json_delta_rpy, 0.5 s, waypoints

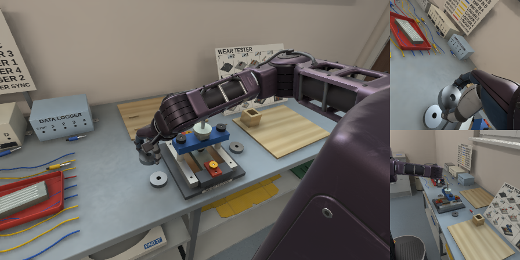R 477 68 118, 0 0 -100, 93 37 0, 46, tips 13 8 105, 20 67 105, 5 67 105, -8 33 48, -18 33 43. Base. Camera 82 154 514, 69 -39 -61, -44 -90 7

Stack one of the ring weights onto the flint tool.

{"arm": {"position": {"x": 9.6, "y": -93.9, "z": 80.0}, "rotation": {"roll": -0.1, "pitch": 0.1, "yaw": -0.6}, "grip": 0.39, "thumb": {"thumb_x": 1.7, "thumb_y": 24.9, "thumb_z": -4.7}, "index": {"index_x": -1.3, "index_y": -12.6, "index_z": -1.9}, "middle": {"middle_x": -0.2, "middle_y": -13.5, "middle_z": -3.9}, "ring": {"ring_x": 0.0, "ring_y": 0.8, "ring_z": -0.7}, "little": {"little_x": 0.1, "little_y": 0.7, "little_z": -0.7}}, "base": {"forward": 0.1, "left": 0.1, "turn_left": 0.0}}
